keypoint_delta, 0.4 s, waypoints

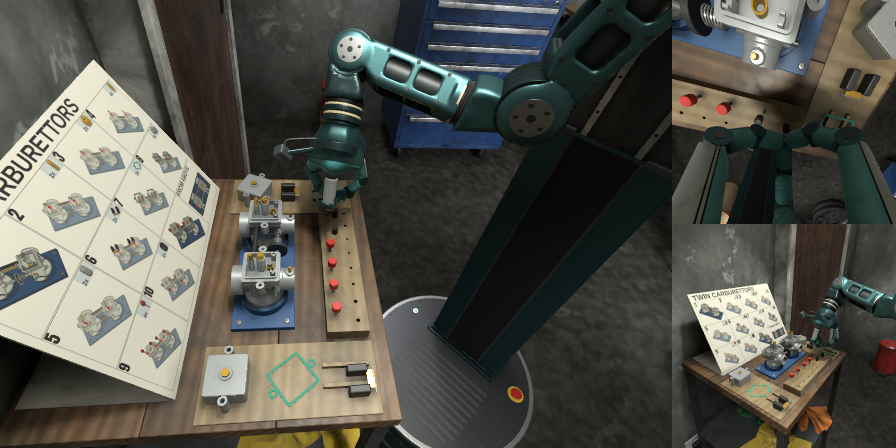R 28 450 494, 0 100 0, 18 0 98, 3, tips 0 -10 136, 9 5 137, -7 4 136. Base. Camera 520, 5 72 69, 100 -8 0

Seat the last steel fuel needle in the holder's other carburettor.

R432459459496500506502500495t500501500i499499499m500500499 B500500500
